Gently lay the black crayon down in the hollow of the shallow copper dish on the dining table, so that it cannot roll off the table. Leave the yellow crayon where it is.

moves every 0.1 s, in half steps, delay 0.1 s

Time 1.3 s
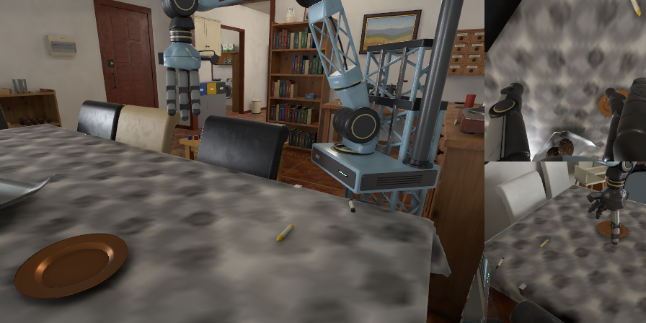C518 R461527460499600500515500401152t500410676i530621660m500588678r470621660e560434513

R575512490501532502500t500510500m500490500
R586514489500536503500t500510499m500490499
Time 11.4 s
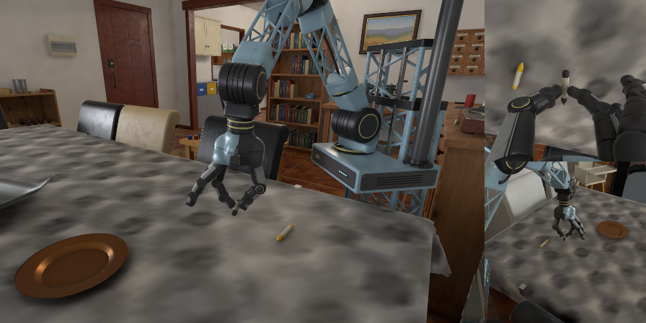C518 R495576408495600507401494516008t500482676i530605670m500513678r470606671e547445490

R401504457497496505500e450546474
R401504457497496505500e450548471
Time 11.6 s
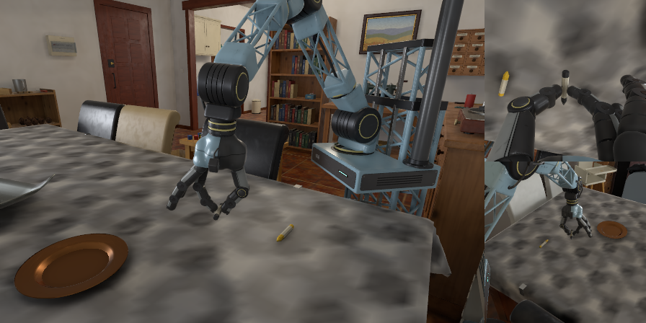C518 R485576403494600506401493514008t500482676i530605670m500513678r470606671e541450487

R401504457498498507500e452552470
R402506459498498507500
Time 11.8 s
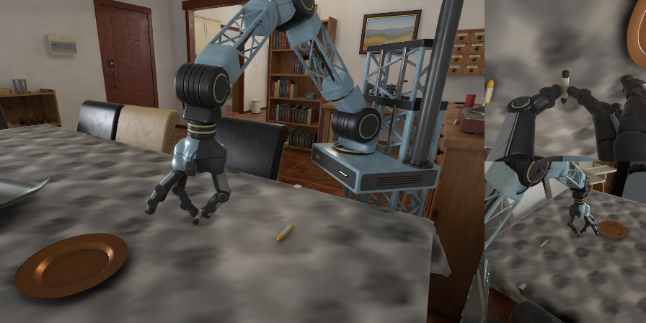C518 R474576399493600505401492513008t500482676i530605670m500513678r470606671e535456484

R402508456497496505500
R402508456497496505500
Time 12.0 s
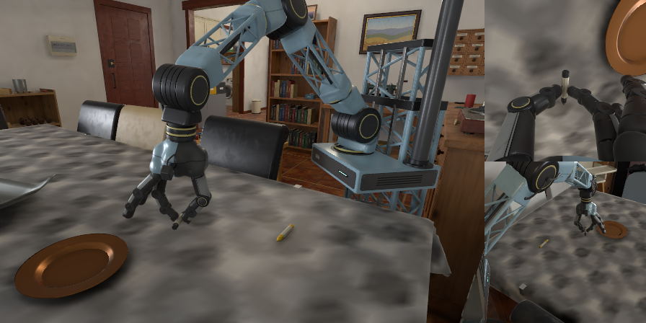C518 R463577395491599505401490513008t500482676i530605670m500513678r470606671e530462480

R402508456497496505500
R402510456497496505500
